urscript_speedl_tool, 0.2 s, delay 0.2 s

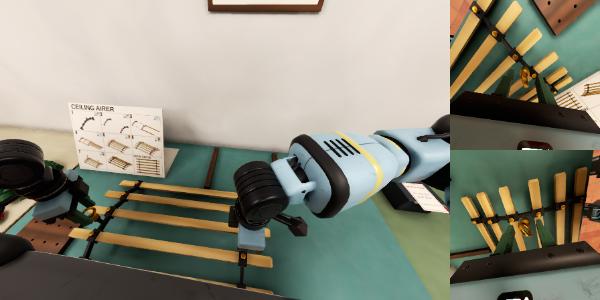R 53 418 126, 0 100 0, -11 0 -99, 45. L -384 417 181, 1 100 0, -45 0 90, 45. Base. Head 8 44. Camera 563, 0 69 72, 100 0 0

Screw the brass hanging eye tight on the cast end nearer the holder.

speedl(in_tool([0.000, -0.003, 0.000, 0.00, 0.00, 0.00]), a=5) # right
rq_move(152) # right
speedl(in_tool([-0.002, -0.001, 0.000, 0.00, 0.00, 0.00]), a=5) # left
rq_move(150) # left
set_base([0.000, 0.000, 0.00])
set_head([0.00, 0.00])
